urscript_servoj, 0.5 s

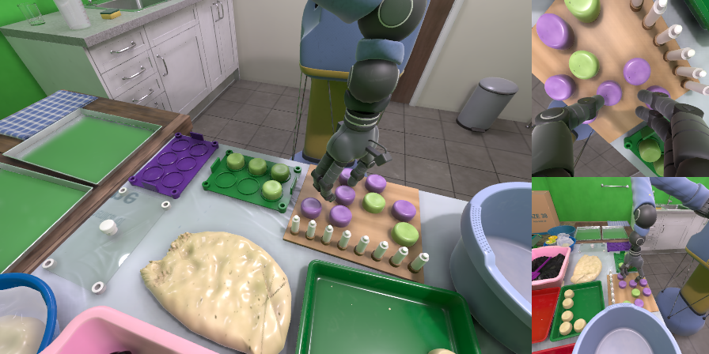R joints 113 16 -119 109 -62 13 -131, 689 14 73, 0 0 -100, 67 -74 0, 53, tips 0 -38 177, 15 37 178, -15 37 178. Torso joints 563. Camera 1119 -44 520, -66 -20 -72, -27 96 -2
servoj([1.9738, 0.2819, -2.0803, 1.9086, -1.0832, 0.2311, -2.2878])
rq_move(166)
set_thumb([0.000, -0.038, 0.177])
set_index([0.015, 0.037, 0.178])
set_middle([-0.015, 0.037, 0.178])
set_torso([0.563])

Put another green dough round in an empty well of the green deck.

servoj([1.9507, 0.1437, -2.0336, 1.8297, -1.0864, 0.2520, -2.2115])
